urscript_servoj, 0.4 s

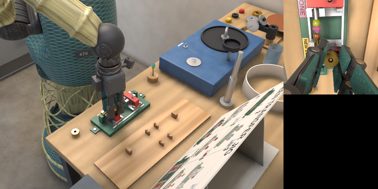R joints 149 13 44 123 140 50 145, 536 25 72, 0 1 -100, 98 18 0, 20. Torso joints 396. Camera 1137 -105 697, -68 25 -68, 34 94 1
servoj([2.6074, 0.2321, 0.7704, 2.1410, 2.4429, 0.8663, 2.5257])
rq_move(209)
set_torso([0.396])

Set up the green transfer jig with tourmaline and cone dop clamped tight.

servoj([2.6060, 0.2339, 0.7711, 2.1412, 2.4407, 0.8670, 2.5213])
rq_move(181)
